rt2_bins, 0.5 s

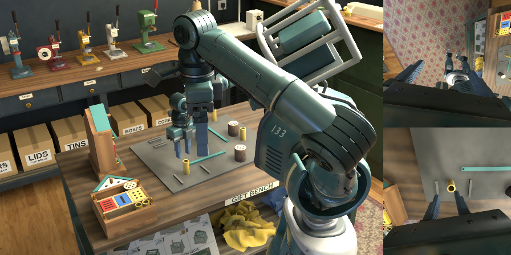R 356 -391 112, 1 1 -100, -79 -61 -1, 35. L 327 228 536, 0 0 -100, 0 -100 0, 110. Base. Camera 370 937 935, -3 -88 -48, -100 7 -5

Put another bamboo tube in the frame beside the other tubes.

0 119 119 128 126 128 131 174 128 128 128 128 128 128 0 128 128 128
